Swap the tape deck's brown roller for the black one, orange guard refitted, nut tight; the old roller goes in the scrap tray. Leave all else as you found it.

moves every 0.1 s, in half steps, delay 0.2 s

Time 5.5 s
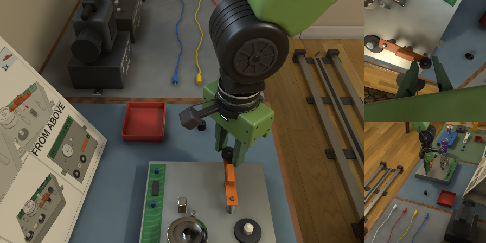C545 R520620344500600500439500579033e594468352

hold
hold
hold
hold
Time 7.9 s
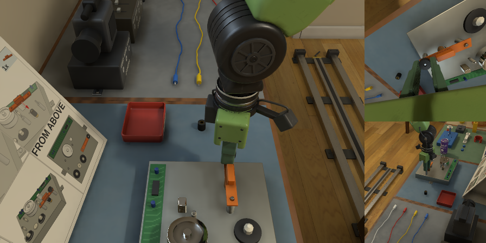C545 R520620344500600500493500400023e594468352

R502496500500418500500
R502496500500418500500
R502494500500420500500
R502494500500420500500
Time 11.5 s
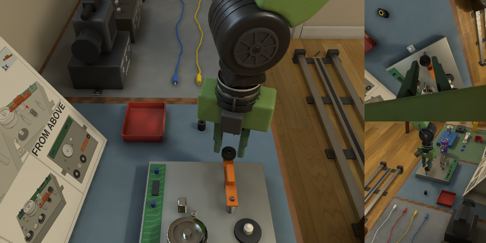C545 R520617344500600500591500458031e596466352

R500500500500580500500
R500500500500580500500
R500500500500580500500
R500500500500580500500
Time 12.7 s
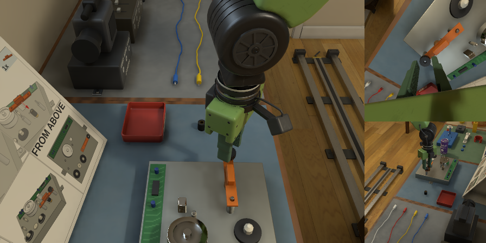C545 R520617344500600500435500424031e596467352

R500500500500580502500
R502498500500580500500
R500500500500580500500
R500500500500580500500
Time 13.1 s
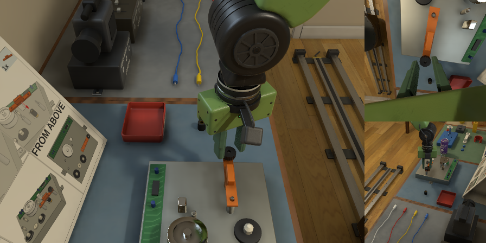C545 R520617344500600500403500476031e596466352

R500500500500580500500
R500500500500580500500
R500500500500580500500
R500500500500578500500
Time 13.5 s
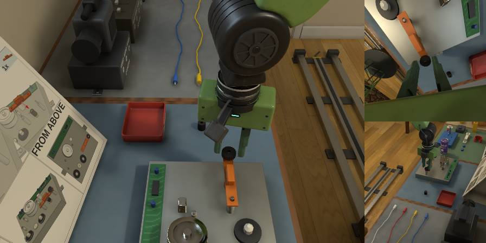C545 R520617344500600500407500537031e596467352

R500510500500564500500
R500522500500546500500
R500520500500526500500
R500508500
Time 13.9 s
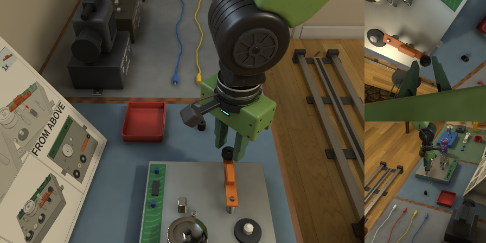C545 R520618344500600500438500579031e595468352

hold
R500500500500500500470
R500500500
hold
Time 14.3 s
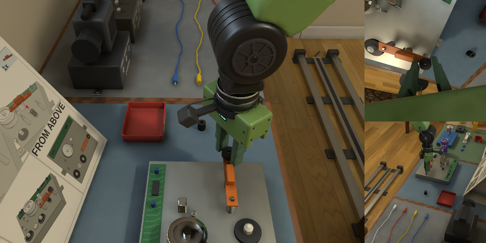C545 R520620344500600500444500583030e594468352

hold
hold
hold
R500500500500496500500
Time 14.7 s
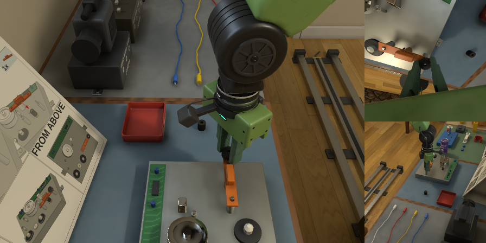C545 R520620344500600500444500583023e594468352

R500500500500470500500
R500500500500440500500
R500500500500424500500
R500500500500418500500
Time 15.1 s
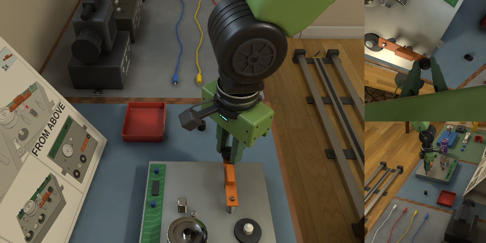C545 R520620344500600500427500568023e594468352

R500498500500418500500
R500498500500418500500
R500498500500418500500
R500498500500420500500
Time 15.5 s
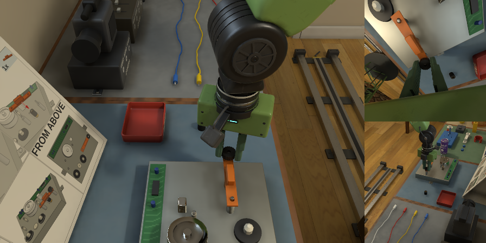C545 R520620344500600500401500512023e594468352

R500498500500420500500
R500498500500418500500
R500498500500418500500
R502498500500418500500
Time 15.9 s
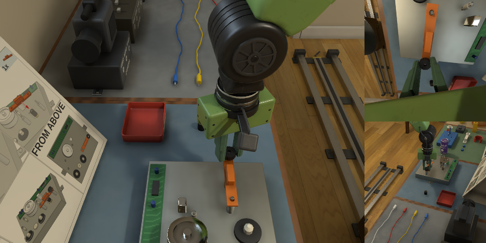C545 R520620344500600500412500452023e594468352

R502498500500418500500
R502498500500420500500
R502496500500420500500
R502496500500418500500
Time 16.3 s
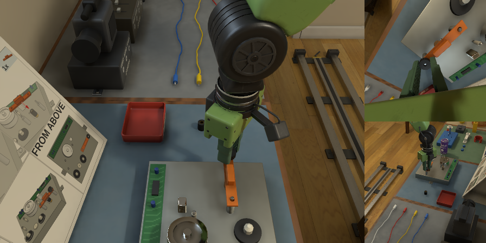C545 R520620344500600500457500410023e594468352

R502496500500418500500
R502496500502418500500
R502496500502418500500
R502496500502420500500
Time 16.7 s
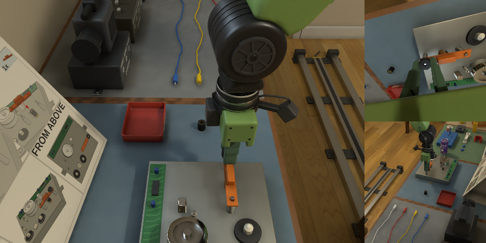C545 R520620344500600499518500402023e594468352

R502496500502420500500
R502496502502418500500
R502496502502418500500
R502496502502418500500
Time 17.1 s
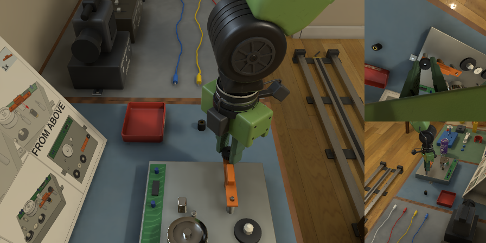C545 R520620344500600499572500431023e594468352

R502496500502418500500
R500496500502418500500
R500494502500418500500
R500494502500420500500
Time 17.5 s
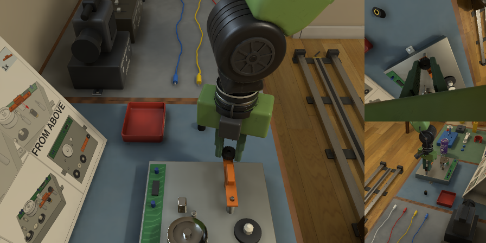C545 R520620344500600500599500487023e594468352

R500494502500420502500
R500494500500418502500
R500494500500418500500
R500494502500418500500
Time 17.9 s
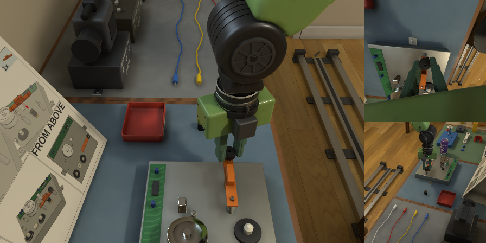C545 R520620344500600500588500547023e594468352

R500494502500432502500
R500494502500464500500
hold
hold
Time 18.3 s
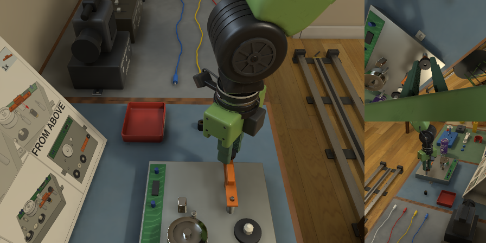C545 R520620344500600500557500582023e594468352

R500494500500500500510
R500494500500500502508
hold
hold
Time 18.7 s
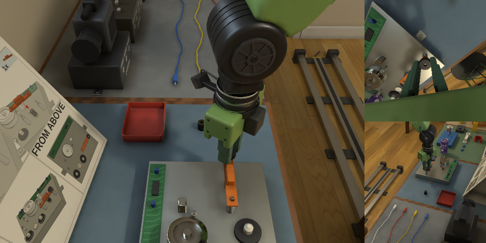C545 R520619344500600500557500582031e595468352

R500500500500502500500
R500492500500514500500
R500484500498530500500
R500486500498550500500
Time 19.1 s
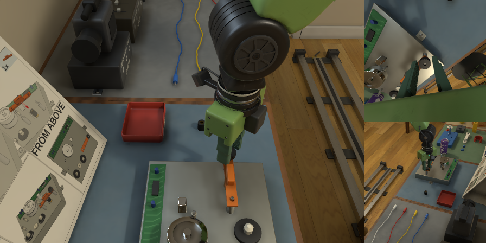C545 R520618344500600500560500580031e595467352

R500494500500568500500
R500500498500578498500
R500500500500580500500
R500500500500580500500
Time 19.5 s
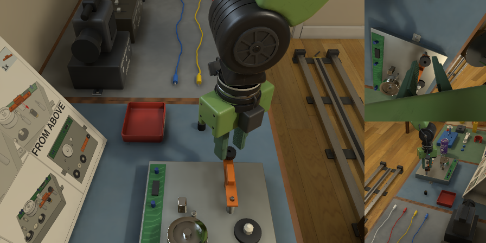C545 R520617344500600500590500543032e596466352

R500500500500580500500
R500500500500580500500
R500500500500580500500
R500500500500580500500
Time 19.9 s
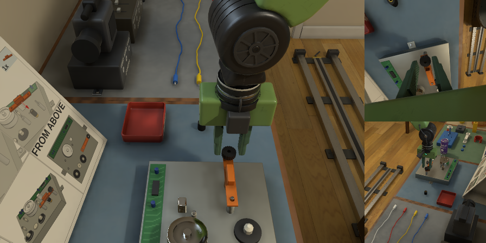C545 R520617344500600500599500483032e596466352

R500500500500580500500
R500500500500580500500
R500500500500580500500
R500500500500580500500
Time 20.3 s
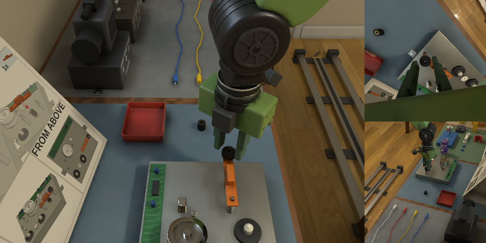C545 R520617344500600500570500429032e596466352

R500500500500580500500
R500500500500580500500
R500500500500580500500
R500500500500580500500
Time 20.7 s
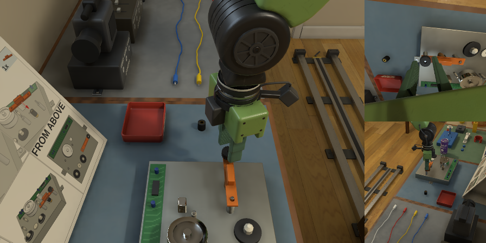C545 R520617344500600500516500401032e596467352

R500500500500580500500
R500500500500580500500
R500500500500580500500
R500500500500580500500
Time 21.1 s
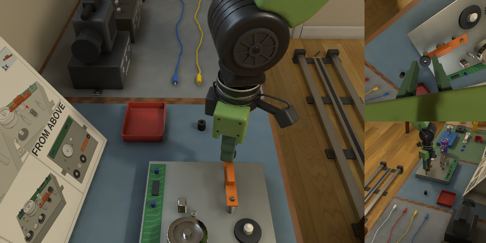C545 R520617344500600500456500410032e596467352

R500500500500578500500
R500500500500578500500
R500500500500580500500
R500500500500580502500
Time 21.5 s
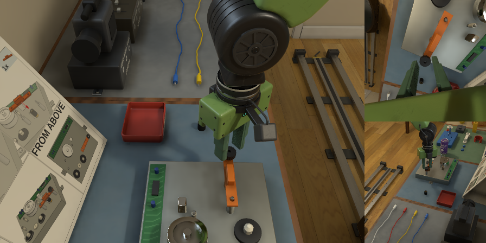C545 R520617344500600500413500451032e596467352

R500500500500580502500
R502500500500580500500
R500500500500580500500
R500500500500580500500
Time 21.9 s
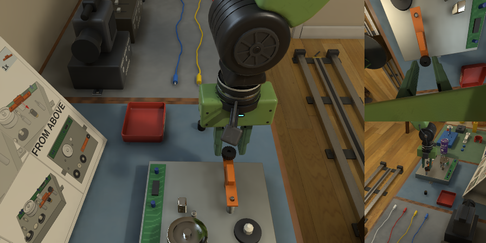C545 R520617344500600500401500511032e596467352

R500500500500580500500
R500500500500580500500
R500506500500568500500
R500518500500550500500
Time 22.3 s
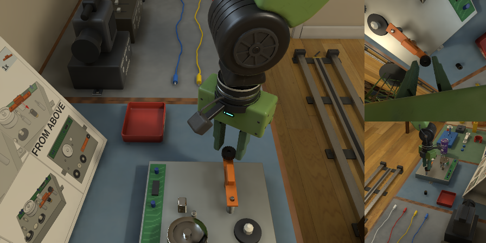C545 R520617344500600500425500566032e596467352

R500520500500530500500
R500510500
hold
R500500500500500500469
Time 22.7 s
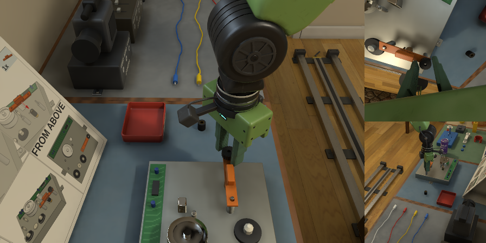C545 R520620344500600500444500583032e594468352

hold
hold
hold
hold
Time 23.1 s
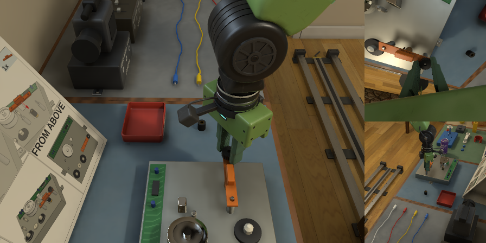C545 R520620344500600500444500583025e594468352

hold
hold
R500500500500478500500
R500500500500444500500
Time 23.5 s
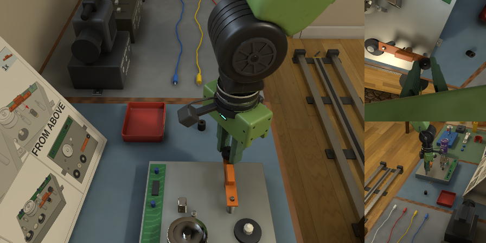C545 R520620344500600500444500583024e594468352

R500500500500424500500
R500500500500420500500
R500498500500420500500
R500498500500418500500
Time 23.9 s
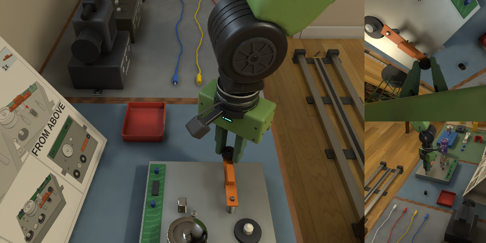C545 R520620344500600500411500545024e594468352

R500498500500418500500
R500498498500420500500
R500498498500420500500
R500498500500418500500
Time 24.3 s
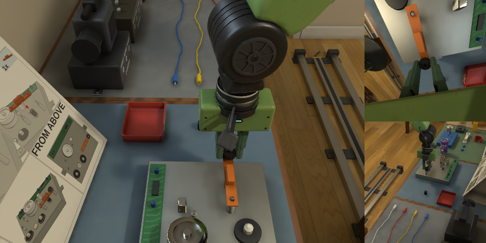C545 R520620344500600500401500485024e594468352

R500498500500418500500
R500498500500418500500
R502498498500418500500
R502498498500420500500
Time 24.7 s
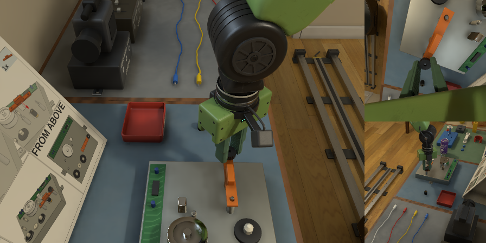C545 R520620344500600500429500429024e594468352

R502496500500420500500
R502496500500418500500
R502496500500418500500
R502496500500418500500
